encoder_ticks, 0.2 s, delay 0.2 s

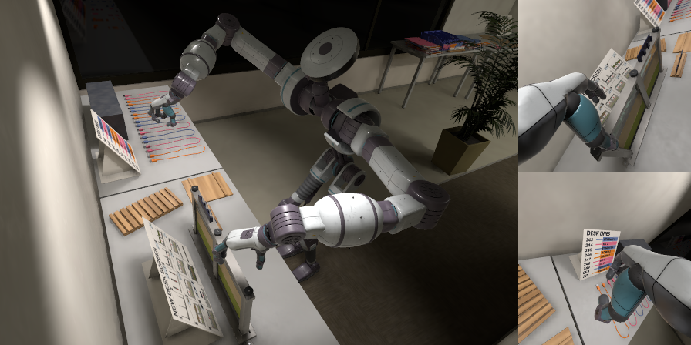R joints -21 134 45 107 -103 80 -72, 756 -329 355, 0 0 -100, 61 -79 0, 24, tips 24 27 134, 25 89 135, 9 54 92. L joints 132 75 -102 91 110 -59 -28, 736 497 326, 0 0 -100, -78 62 0, 98, tips 21 -2 153, 34 -119 155, 9 -120 155. Torso joints 439. Base. Camera 1017 1007 1150, -41 -66 -63, -88 46 8
1803,3578,2565,3269,874,2960,1234,24,24,27,134,25,89,135,9,54,92,3553,2905,890,3078,3299,1374,1735,98,21,-2,153,34,-119,155,9,-120,155,439,0,0,2048

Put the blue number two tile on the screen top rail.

1801,3578,2564,3269,873,2959,1235,25,24,27,134,25,89,135,9,55,92,3590,2889,860,3247,3127,1421,2063,65,21,-18,153,34,-102,155,9,-102,155,440,0,0,2048
